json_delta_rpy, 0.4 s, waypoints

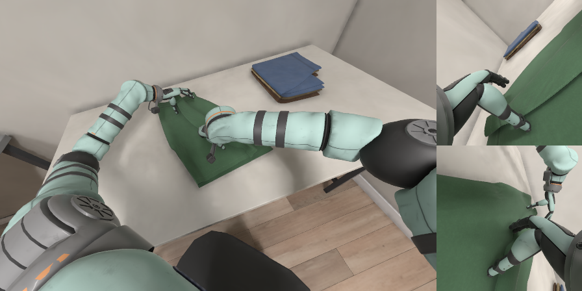R 449 252 22, 25 -6 -97, 22 97 0, 81, tips 13 -11 103, 18 89 104, 3 90 105. L 573 463 35, 28 -13 -95, -87 37 -31, 81, tips 12 10 103, 18 -89 104, 3 -90 105. Base. Head 28 42. Camera 196 42 447, 46 35 -82, 45 -88 -12

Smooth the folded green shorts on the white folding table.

{"right": {"position": {"x": 19.1, "y": -7.6, "z": -0.8}, "thumb": {"thumb_x": 0.2, "thumb_y": -0.1, "thumb_z": 0.0}, "index": {"index_x": -0.1, "index_y": 0.2, "index_z": -0.1}, "middle": {"middle_x": 0.1, "middle_y": 0.2, "middle_z": 0.0}}, "left": {"position": {"x": 19.3, "y": -7.0, "z": -0.2}, "rotation": {"roll": 0.1, "pitch": 0.0, "yaw": 0.0}, "thumb": {"thumb_x": 0.1, "thumb_y": 0.0, "thumb_z": 0.0}, "index": {"index_x": 0.0, "index_y": 0.3, "index_z": 0.4}, "middle": {"middle_x": -0.5, "middle_y": -0.3, "middle_z": 0.0}}, "base": {"forward": 0.2, "left": -0.2, "turn_left": 0.0}, "head": {"pan": -0.1, "tilt": 0.1}}
